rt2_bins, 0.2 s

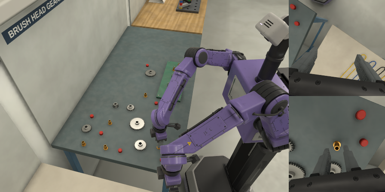R 512 63 54, 0 0 -100, -17 99 0, 34. L 514 365 240, 0 0 -100, -7 100 0, 94. Base. Camera 618 713 1063, -4 -70 -71, -100 6 -1

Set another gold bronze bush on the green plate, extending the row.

0 128 128 117 128 128 130 164 128 128 128 128 128 128 0 128 128 128
